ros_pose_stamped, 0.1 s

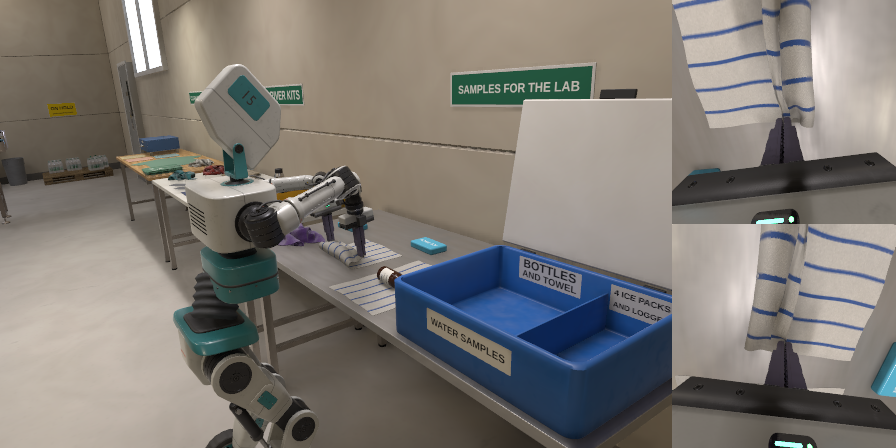R 548 61 49, 10 0 -99, 99 1 10, 2. L 546 291 50, 10 0 -99, -99 -1 -10, 3. Base. Camera -414 -1424 687, 48 83 -28, 85 -52 -7
right_pose: {position: {x: 0.5483, y: 0.0606, z: 0.0491}, orientation: {x: 0.703, y: 0.709, z: 0.036, w: 0.037}}
right_gripper: {position: 0.0022}
left_pose: {position: {x: 0.5462, y: 0.2910, z: 0.0504}, orientation: {x: -0.710, y: 0.702, z: -0.037, w: 0.037}}
left_gripper: {position: 0.0025}
base: {forward: 0.0000, left: 0.0000, turn_left: 0.000}

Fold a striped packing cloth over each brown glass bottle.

right_pose: {position: {x: 0.5532, y: 0.0606, z: 0.0461}, orientation: {x: 0.703, y: 0.709, z: 0.039, w: 0.040}}
right_gripper: {position: 0.0017}
left_pose: {position: {x: 0.5511, y: 0.2920, z: 0.0464}, orientation: {x: -0.710, y: 0.702, z: -0.040, w: 0.040}}
left_gripper: {position: 0.0017}
